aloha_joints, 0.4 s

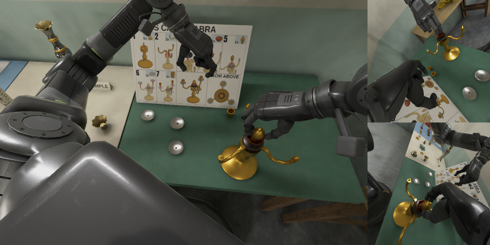R joints 98 31 -98 114 107 -49 -22, 343 19 217, 0 0 -100, -15 99 0, 27, tips 15 26 125, 24 68 125, 6 68 126, -10 40 66, -22 39 60. L joints 45 53 -24 104 95 -92 -41, 423 259 222, 0 0 -100, -20 98 0, 40, tips 15 -9 116, 15 -84 117, 6 -44 74, -10 -40 66, -21 -39 59. Torso joints 296. Base. Head 35 57. Camera 67 41 612, 42 32 -85, 58 -82 -2
[0.785, 0.925, -0.415, 1.817, 1.654, -1.608, -0.720, 0.41, 0.015, -0.009, 0.116, 0.015, -0.084, 0.117, 0.006, -0.044, 0.074, -0.010, -0.040, 0.066, -0.021, -0.039, 0.059, 1.719, 0.550, -1.707, 1.985, 1.859, -0.851, -0.392, 0.28, 0.015, 0.026, 0.125, 0.024, 0.068, 0.125, 0.006, 0.068, 0.126, -0.010, 0.040, 0.066, -0.022, 0.039, 0.060, 0.296, 0.000, 0.000, 0.000, 0.616, 0.988]

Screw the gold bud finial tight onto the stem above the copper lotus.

[0.788, 0.926, -0.413, 1.819, 1.658, -1.611, -0.716, 0.42, 0.015, -0.009, 0.116, 0.015, -0.084, 0.117, 0.006, -0.043, 0.074, -0.010, -0.040, 0.065, -0.021, -0.040, 0.059, 1.562, 0.326, -1.513, 1.628, 2.148, -1.437, -1.322, 0.28, 0.014, 0.026, 0.125, 0.024, 0.068, 0.125, 0.006, 0.068, 0.126, -0.010, 0.040, 0.065, -0.021, 0.039, 0.059, 0.294, 0.000, 0.000, 0.000, 0.616, 0.988]
